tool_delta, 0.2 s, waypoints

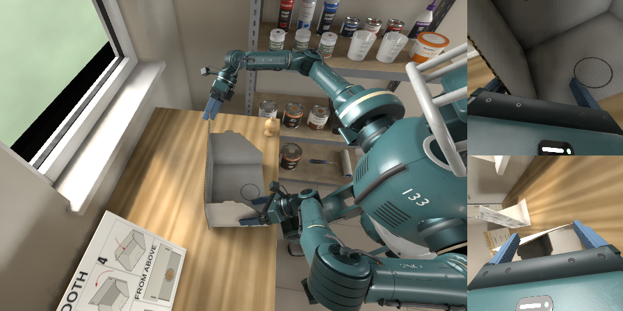R -86 569 597, -44 67 -60, 9 70 71, 107. L 53 742 318, -81 57 11, 41 43 81, 106. Base. Camera 783, 0 80 60, 100 0 0

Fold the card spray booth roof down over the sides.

R462500483496500498502 L484511510500494507504 B500500500
